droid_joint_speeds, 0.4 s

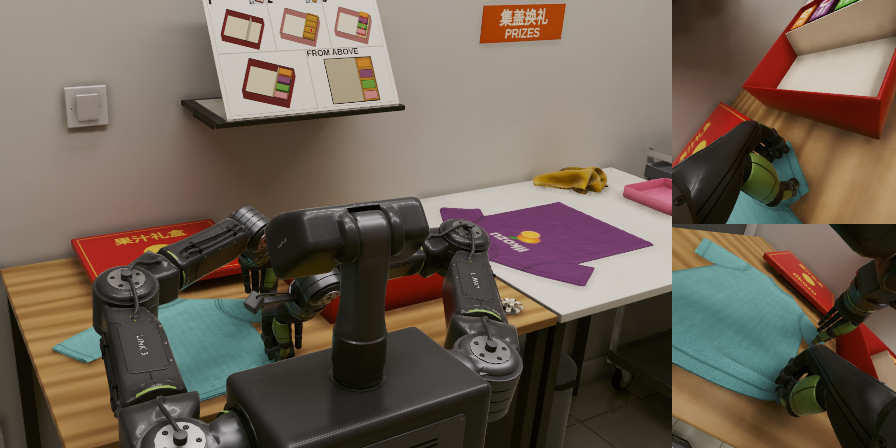R joints 102 35 -85 132 68 -96 95, 390 -77 15, 0 0 -100, 100 1 0, 0, tips 16 44 122, 21 57 125, 4 56 124, -12 52 122, -27 55 110. L joints 101 -2 -91 63 79 -63 38, 569 -139 24, -1 0 -100, -84 54 1, 38, tips 15 -20 124, 21 -73 125, 4 -73 125, -12 -74 122, -27 -76 110. Torso joints 243. Base. Camera -644 434 731, 80 -47 -37, -50 -87 4

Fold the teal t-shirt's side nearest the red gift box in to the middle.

[0.00, 0.00, 0.00, 0.00, 0.00, 0.00, 0.00, 1.00, 0.000, 0.000, 0.000, 0.000, 0.000, 0.000, 0.000, 0.000, 0.000, 0.000, 0.000, 0.000, 0.000, 0.000, 0.000, -0.01, 0.01, 0.00, 0.01, -0.01, 0.01, 0.01, 0.60, 0.000, 0.000, 0.000, 0.000, 0.000, 0.000, 0.000, 0.000, 0.000, 0.000, 0.000, 0.000, 0.000, 0.000, 0.000, 0.000, 0.000, 0.000, 0.000]
